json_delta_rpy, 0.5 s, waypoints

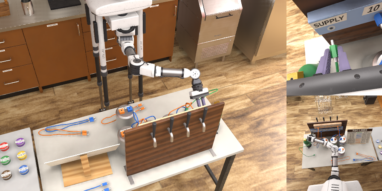R 927 268 1028, 66 1 -75, -2 -100 -3, 18. Base. Camera 2010 -556 2450, -66 26 -71, 36 93 1

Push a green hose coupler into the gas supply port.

{"arm": {"position": {"x": 29.7, "y": -0.6, "z": -14.0}, "rotation": {"roll": -0.1, "pitch": -0.3, "yaw": 0.0}, "grip": 0.00}, "base": {"forward": 0.4, "left": 0.0, "turn_left": 0.0}}
